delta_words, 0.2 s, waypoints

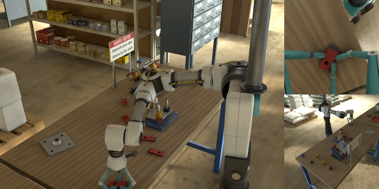R -112 1011 1008, 0 100 1, -3 1 -100, 29, tips 0 -28 165, 13 12 164, -12 12 165. Base. Camera 988, -1 48 88, 100 1 0

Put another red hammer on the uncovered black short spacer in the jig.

R right 2 up 5 tipaway 0 close 15t500512496i497490497m505488495
